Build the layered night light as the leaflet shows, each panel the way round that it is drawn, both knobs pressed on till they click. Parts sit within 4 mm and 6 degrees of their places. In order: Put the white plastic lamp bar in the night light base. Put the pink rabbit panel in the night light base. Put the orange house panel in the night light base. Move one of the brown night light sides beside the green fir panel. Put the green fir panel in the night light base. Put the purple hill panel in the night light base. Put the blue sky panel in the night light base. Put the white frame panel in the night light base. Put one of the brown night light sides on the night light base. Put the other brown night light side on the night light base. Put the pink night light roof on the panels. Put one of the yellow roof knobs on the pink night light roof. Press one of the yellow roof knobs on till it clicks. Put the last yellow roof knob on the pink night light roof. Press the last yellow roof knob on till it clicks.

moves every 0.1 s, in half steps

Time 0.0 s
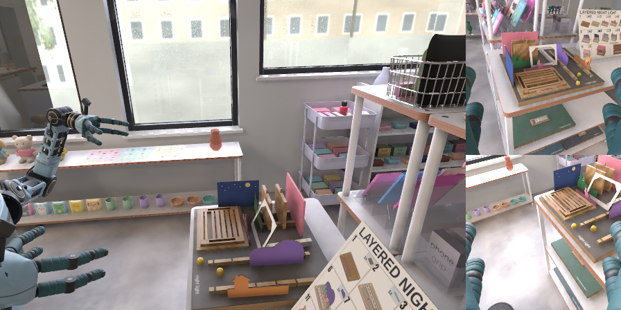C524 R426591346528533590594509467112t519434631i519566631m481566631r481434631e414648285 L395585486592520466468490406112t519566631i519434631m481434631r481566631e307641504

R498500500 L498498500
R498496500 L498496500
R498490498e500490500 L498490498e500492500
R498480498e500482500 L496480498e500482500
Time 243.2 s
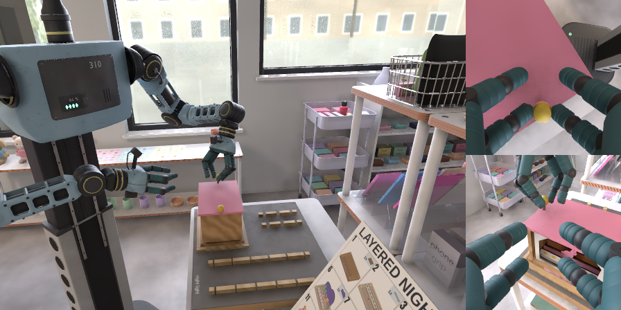C524 R449609445576530558561499421027t518479631i519521631m481522631r481478631e345589368 L483619468474588459411495546026t519521631i519479631m481484629r481514628e440583540

L492478499m500504500r500498500
Lm500503500r500499501
L496494500498500498500m500502500r500499501
Lm500501500r500500501
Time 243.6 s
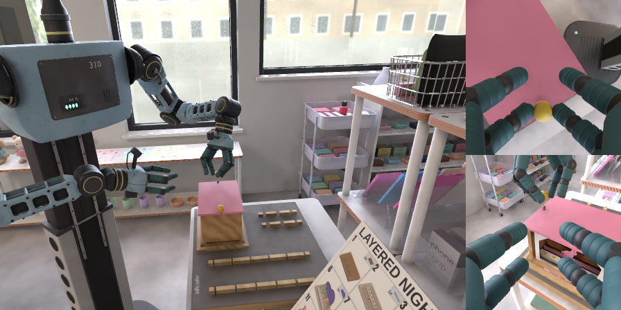C524 R449609445576530558561499421027t518479631i519521631m481522631r481478631e345589368 L482616468479588458411500546026t519521631i519479631m481484630r481516629e438583541

Lm500500501r500501501
Lt500496500i500504500m500499501r500501501
Lm500498501r500502501
Lt500496501m500497501r500502501
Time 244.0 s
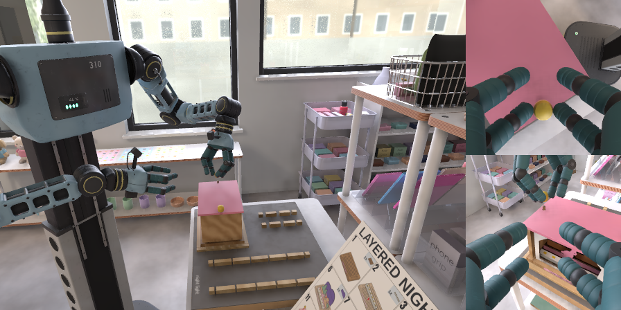C524 R449609445576531558561499421027t518479631i519521631m481522631r481478631e345589368 L482616468479588458411500546020t519518631i519481631m481483631r481518631e438583541

Lt500496500i500504500
Lt500495500i500504500
Lt500495500i500504500r500501500
Lt500495500i500504500
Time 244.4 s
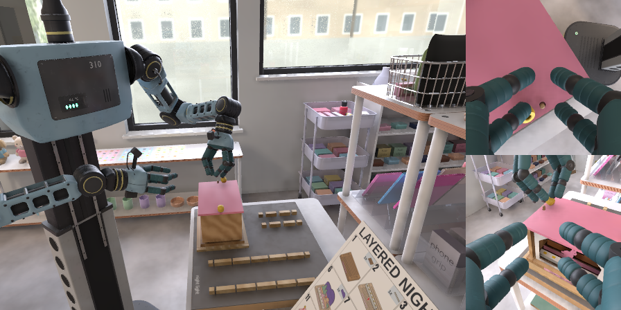C524 R449609445576530558561499421027t518479631i519521631m481522631r481478631e345589368 L482616468479588458411500546011t519513631i519486631m481481631r481519631e438583541

Lt500495500i500504500
Lt500495500i500504500
Lt500495500i500504500
Lt500496500i500504500
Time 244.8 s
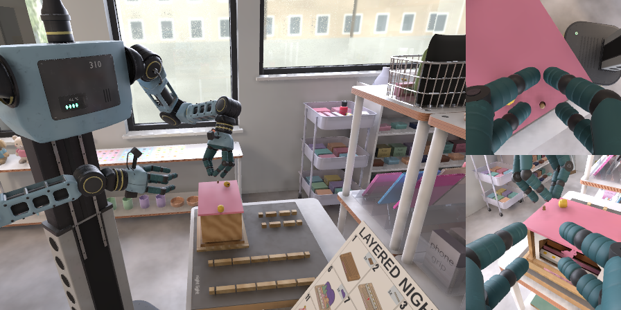C524 R449609445576530558561499421027t518479631i519521631m481522631r481478631e345589368 L482616468479588458411500546000t519507631i519490631m481480631r481519631e438583541

Li500504500
Li500504500
Lt500498499i500502499m500503499r500497499
Lt500496498i500505497m500506498r500494498
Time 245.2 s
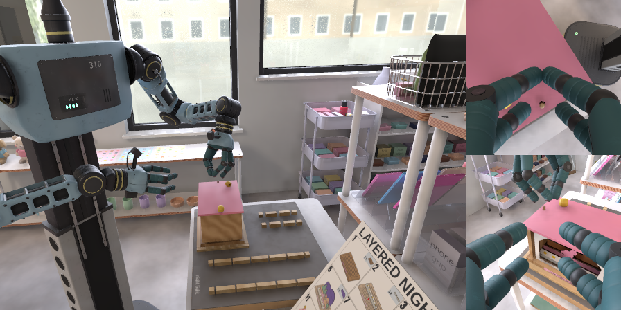C524 R449609445576530558561499421027t518479631i519521631m481522631r481478631e345589368 L482616468479588458411500546000t519506632i519492631m481481631r481519631e438583541

Lt500499500i500504500m500505500r500495500
Lt500499500i500504500
Lm500503501r500497501
Lm500504500r500496500
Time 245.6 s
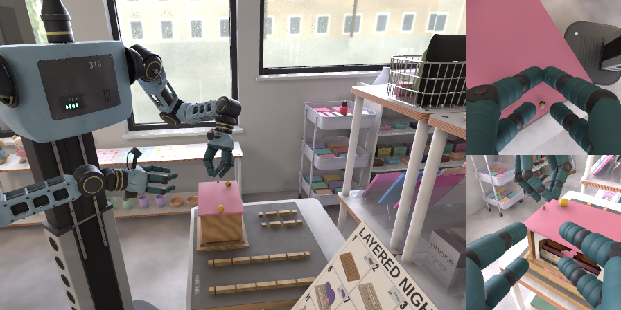C524 R449609445576530558561499421027t518479631i519521631m481522631r481478631e345589368 L482616468479588458411500546000t519506632i519493632m481486631r481514631e438583541

Lm500505500r500495500
Lm500505500r500495500
Lm500505500r500496500
Lm500505500r500495500
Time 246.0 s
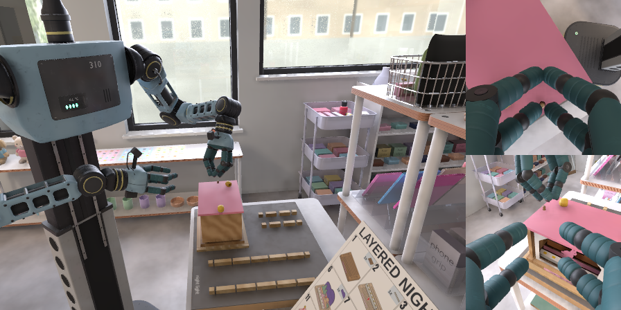C524 R449609445576530558561499421027t518479631i519521631m481522631r481478631e345589368 L482616468479588458411500546000t519506632i519493632m481491631r481509631e438583541

L496500498m500505500r500495500
Lt500495498i500507497m500504498r500496498
Li500508497m500504498r500496498
hold
L498500500t500495498i500508497m500504498r500496498
hold
Lt500496498i500507497
L498492500
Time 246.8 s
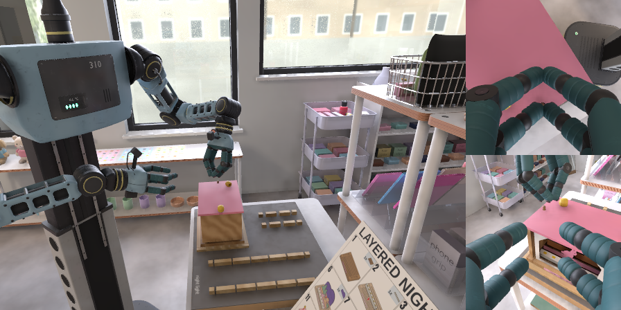C524 R449609445576530558561499421027t518479631i519521631m481522631r481478631e345589368 L482616468478588458411500546000t519506632i519494632m481494631r481507631e438583541

L498480500e502504496
L498468500498504496500t500498499i500504498m500502499r500498499
L500462498493512487500t500506499i500496499m500495500r500505500
L502464496486526475500t500515499i500486499m500487500r500513500
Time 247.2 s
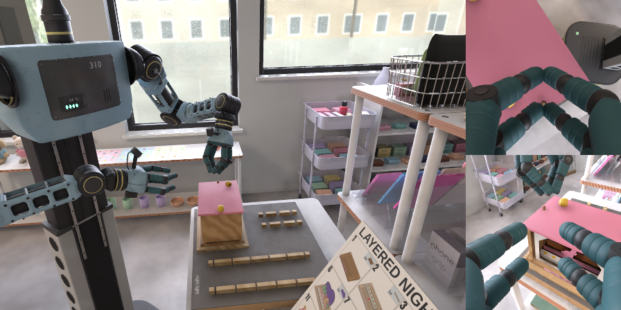C524 R449609445576530558561499421027t518479631i519521631m481522631r481478631e345589368 L482612468480588457412503548000t519507631i519493632m481493631r481508631e438583541

L504470496481538464500t500516499i500484499m500485500r500515500
L506476497478546454500t500511500i500487500
L508484497479550450500
L508488497479552446500
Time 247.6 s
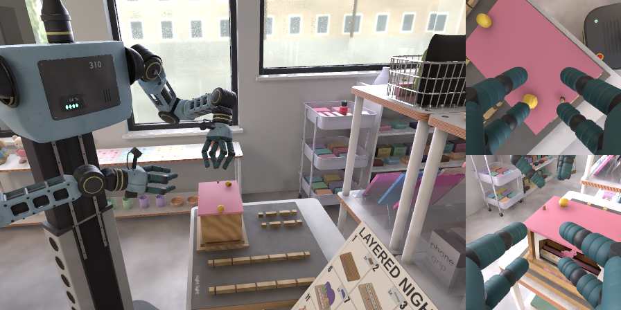C524 R449609445576530558561499421027t518479631i519521631m481522631r481478631e345589368 L484608467489586451429528565028t519522631i519478631m481479631r481521631e435581543

L508492497481552444500i500499500
L509494495483552442500i500501500
L509496495486550440500i500501500
L509498495488550441500
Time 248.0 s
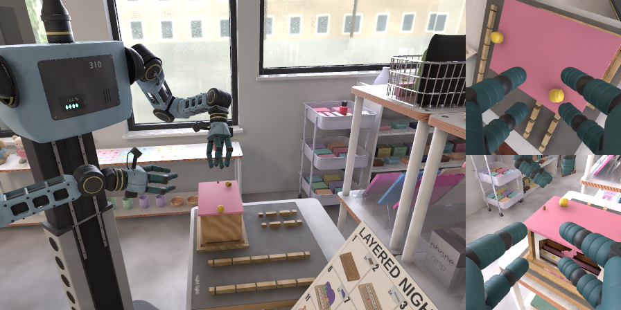C524 R449609445576530558561499421027t518479631i519521631m481522631r481478631e345589368 L486607466501583444465553577029t519523631i519478631m481478631r481522631e429580546

L508498497490548439500
L509500495492548437500
L509502495494546435500
L509504495496544435500
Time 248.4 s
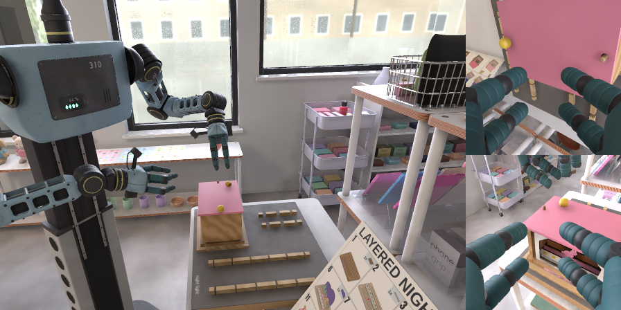C524 R449609445576530558561499421027t518479631i519521631m481522631r481478631e345589368 L488607465513577437507562578028t519523631i519478631m481478631r481522631e423578548

L508504497498542434500
L508506497500542434500
L509508495505540432500
L509510495507538430500
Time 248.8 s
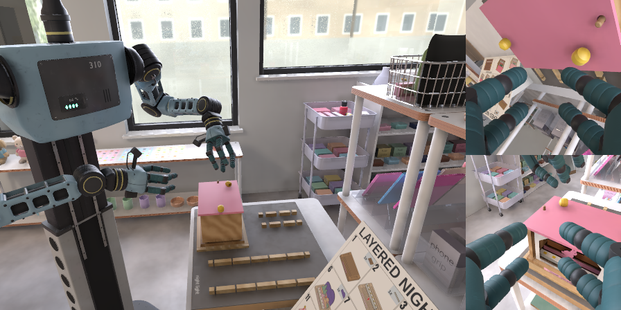C524 R449609445576530558561499421027t518479631i519521631m481522631r481478631e345589368 L490608465523570433543554572028t519523631i519478631m481478631r481522631e417575550

L509512495509538431500e471484507
L509516495511536431500
L509522495511534431500
L507526495512528437500
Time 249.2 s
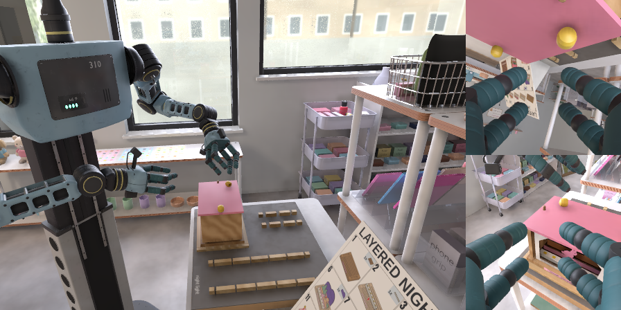C524 R448609445576530558561499421027t518479631i519521631m481522631r481478631e345589368 L492610463536560429577523559028t519523631i519478631m481478631r481522631e414572551

L504532498511522449500
L502528498507514467500
L500518500504508482500
hold
